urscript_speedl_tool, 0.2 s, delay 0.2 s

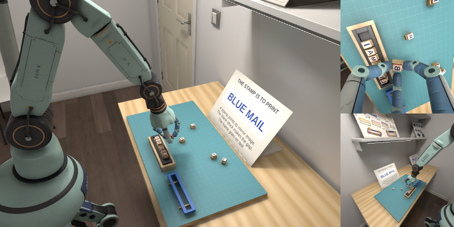R -23 647 718, 23 97 9, 88 -17 -43, 19, tips 0 -19 146, 17 10 146, -12 7 144. Base. Camera 755, -2 60 80, 100 3 0

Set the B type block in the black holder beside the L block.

speedl(in_tool([-0.102, -0.012, 0.065, 0.40, -0.12, -0.49]), a=5)
rq_move(248)
set_thumb([0.000, 0.000, 0.000])
set_index([0.000, 0.000, 0.000])
set_middle([0.000, 0.000, 0.000])
set_base([0.000, 0.000, 0.00])
